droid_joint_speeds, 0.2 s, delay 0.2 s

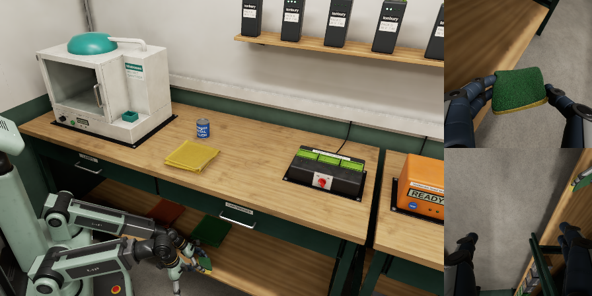R joints 17 105 13 0 -89 -75, 514 -312 650, 26 -8 -96, 53 85 8, 126, tips 0 -75 146, 12 74 147, -12 74 147. L joints -11 63 122 34 -25 58, 670 -5 352, 59 -35 -72, -35 -92 17, 75, tips 0 50 145, 12 -42 147, -12 -42 147. Torso joints 263. Camera 383 -1127 1821, 28 80 -54, 95 -32 0

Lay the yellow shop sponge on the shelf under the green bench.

[0.00, 0.00, 0.000, 0.00, 0.00, 0.00, 0.00, 0.000, 0.000, 0.000, 0.000, 0.000, 0.000, 0.000, 0.000, 0.000, 0.33, -0.19, 0.162, 1.19, -0.25, -1.77, 0.53, 0.000, 0.000, 0.000, 0.000, 0.000, 0.000, 0.000, 0.000, 0.000, 0.000]
